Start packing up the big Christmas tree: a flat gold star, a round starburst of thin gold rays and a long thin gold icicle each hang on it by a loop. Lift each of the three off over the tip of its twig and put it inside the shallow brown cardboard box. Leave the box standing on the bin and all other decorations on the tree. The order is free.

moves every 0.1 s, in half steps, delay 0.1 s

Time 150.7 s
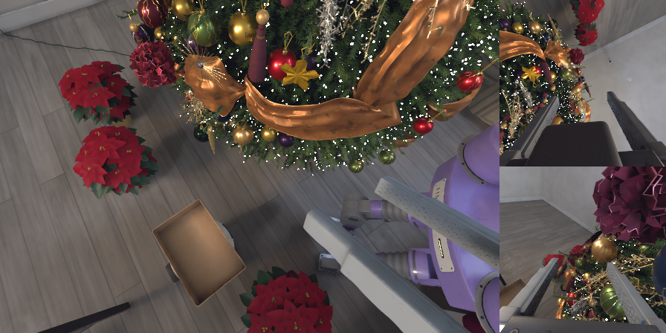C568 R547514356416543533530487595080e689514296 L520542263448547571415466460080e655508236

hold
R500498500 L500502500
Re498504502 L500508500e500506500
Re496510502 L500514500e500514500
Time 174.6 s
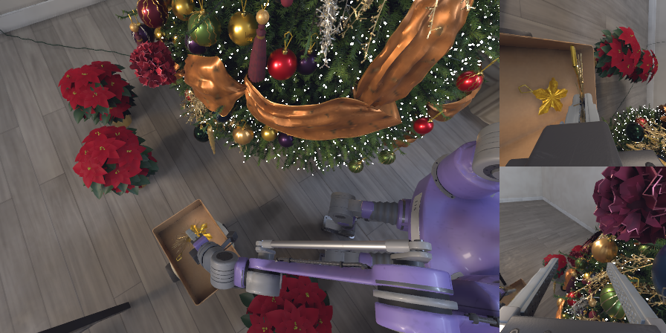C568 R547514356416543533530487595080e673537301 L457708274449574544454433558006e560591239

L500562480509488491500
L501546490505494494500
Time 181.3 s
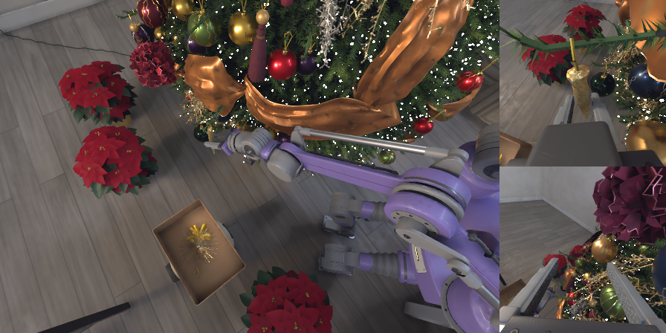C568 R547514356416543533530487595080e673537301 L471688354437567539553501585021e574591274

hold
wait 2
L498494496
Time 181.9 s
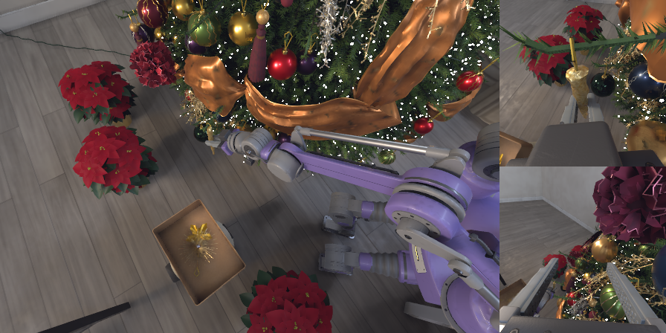C568 R547514356416543533530487595080e673537301 L470688353437567539553501585015e574590273

L488492481
L484490477
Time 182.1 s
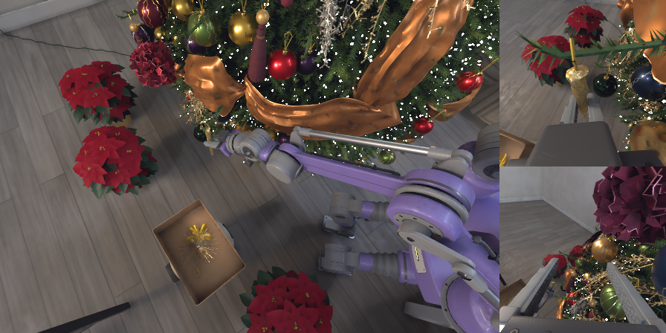C568 R547514356416543533530487595080e673537301 L469686351437567539553501585015e574589273

L482488472
L481488468
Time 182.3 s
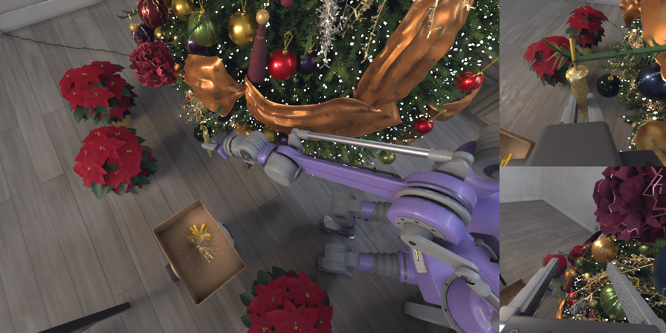C568 R547514356416543533530487595080e673537301 L468685349437567539553501585015e574588271

L477488464
L475492462
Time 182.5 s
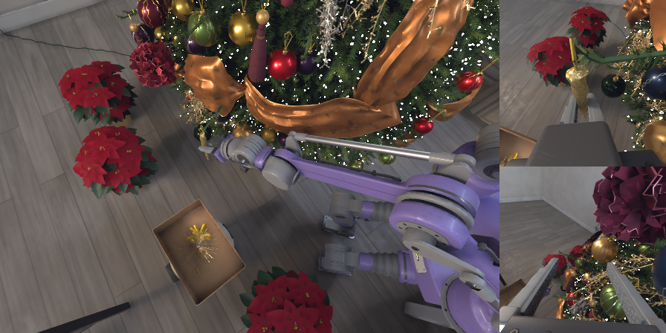C568 R547514356416543533530487595080e673537301 L465684345437567539553501585015e573587269

L479496466
L488498479
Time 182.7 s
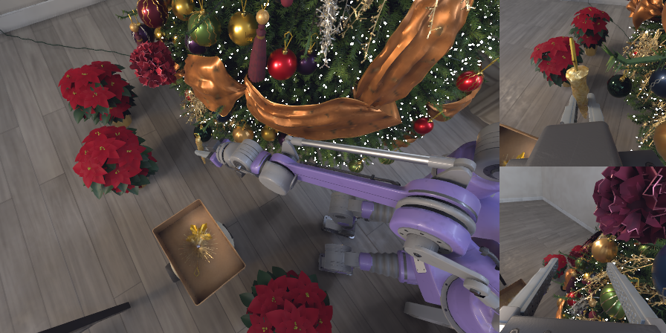C568 R547514356416543533530487595080e673537301 L463683341437567539553500585015e572586267

hold
hold
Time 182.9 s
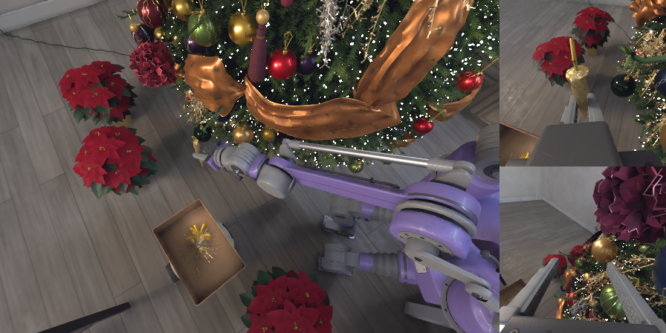C568 R547514356416543533530487595080e673537301 L462683339437567539553500585015e572586266

hold
L495502490504494496500
L492504477511486493500
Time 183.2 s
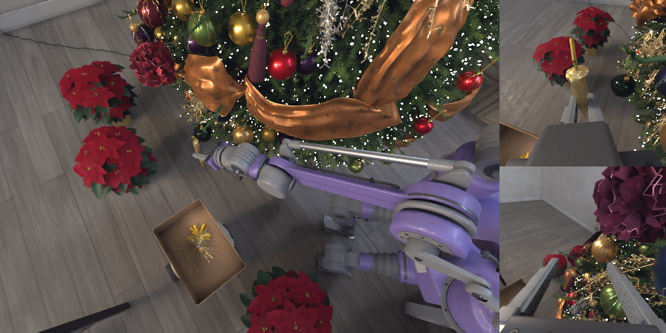C568 R547514356416543533530487595080e673537301 L462683339437567539553501585015e572586266

L491504465517480489500
L492504455519476488500
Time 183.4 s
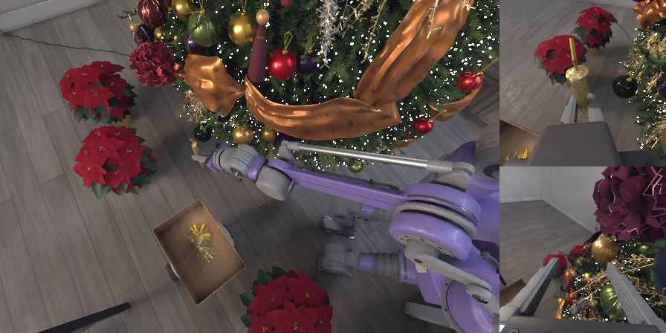C568 R547514356416543533530487595080e673537301 L461684337437567539549496587015e571586265

L492508449521474486500
L492508449521474486500
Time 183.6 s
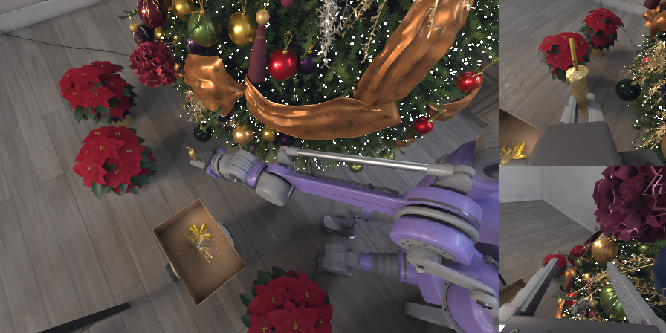C568 R547514356416543533530487595080e673537301 L460684332437567538540487591015e571585263

L492508449521474486500
L494510451521474486500
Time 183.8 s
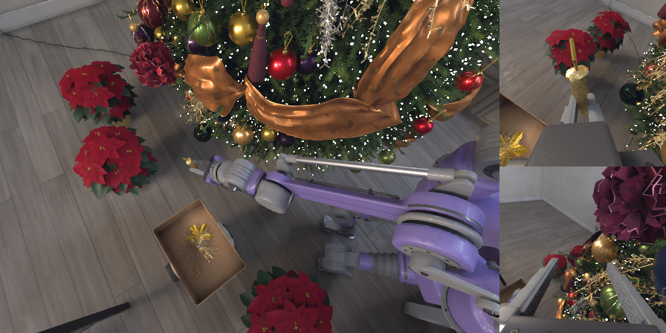C568 R547514356416543533530487595080e673537301 L459685326437568537530477593015e570584261

L494512451521472486500
L496512451523472486500
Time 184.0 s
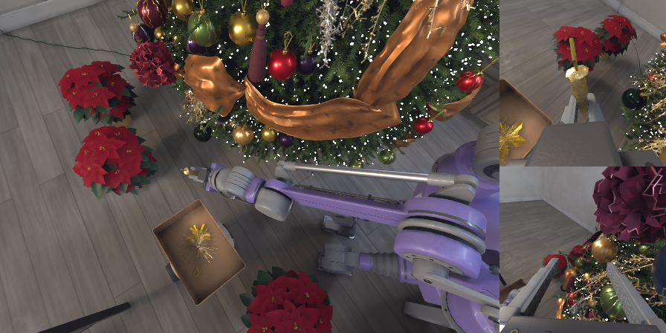C568 R547514356416543533530487595080e673537301 L458686320436568536519468593015e570583259

L496512449523472486500
L496512449521474486500
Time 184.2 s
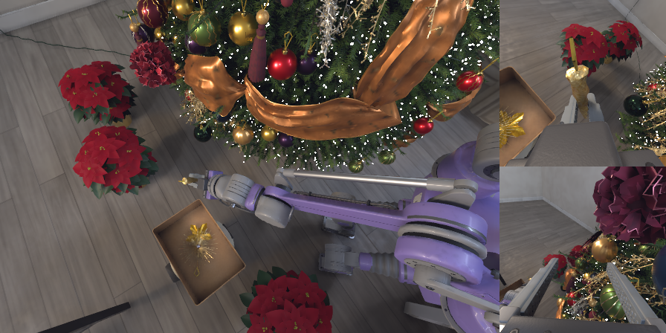C568 R547514356416543533530487595080e673537301 L458687315436568536507459591015e569583257

L494512449521474488500
L496514451521472488500
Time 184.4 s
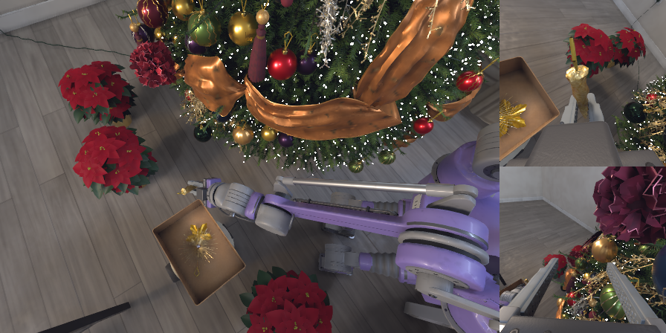C568 R547514356416543533530487595080e673537301 L457689309436569535495451587015e568582255

L496516451523472488500
L496516451523474488500
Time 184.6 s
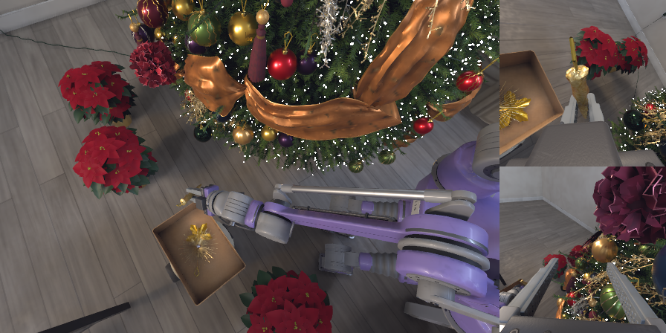C568 R547514356416543533530487595080e673537301 L457690304436569534484445582015e568582253

L496516451521474488500
L496516453523472486500
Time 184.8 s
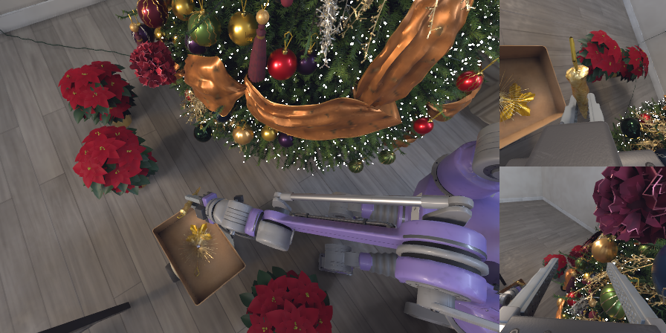C568 R547514356416543533530487595080e673537301 L456692298435569533473438574015e567583251

L496518451523472488500
L498520452523474488500
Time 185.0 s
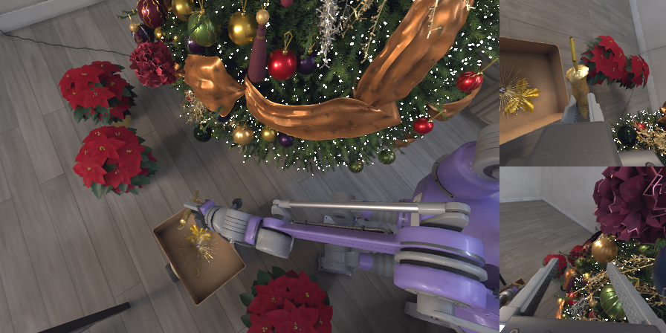C568 R547514356416543533530487595080e673537301 L456694293435569533462434565015e566583249

L496520451523474488500
L496520455523472488500
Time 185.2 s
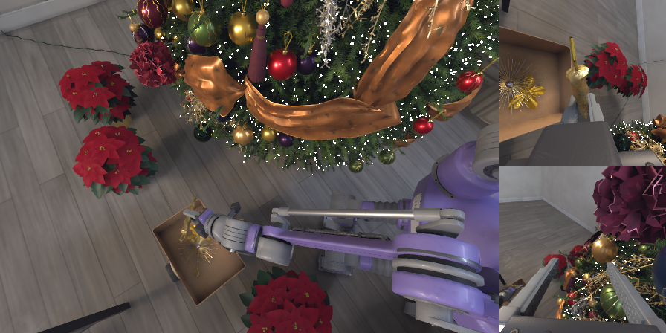C568 R547514356416543533530487595080e673537301 L456696287435569532453430554015e565584247

L498522456521472490500
L498524456521472490500
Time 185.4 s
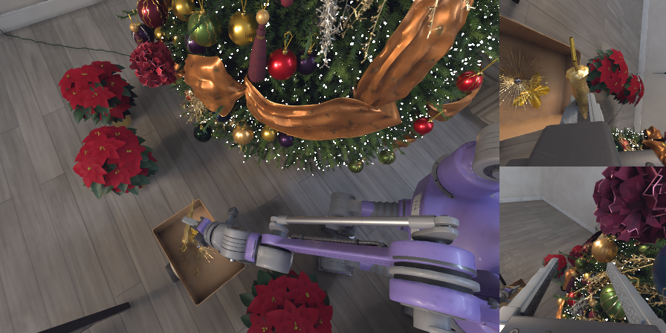C568 R547514356416543533530487595080e673537301 L455698282435569532444428542015e564585246

L498526456523472490500
L498530458525474490500
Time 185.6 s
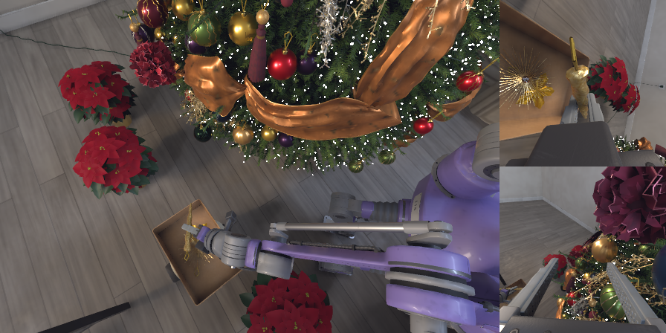C568 R547514356416543533530487595080e673537301 L455701277434569530438428530015e563587244

L498532460523474488500
L497532462523474488500
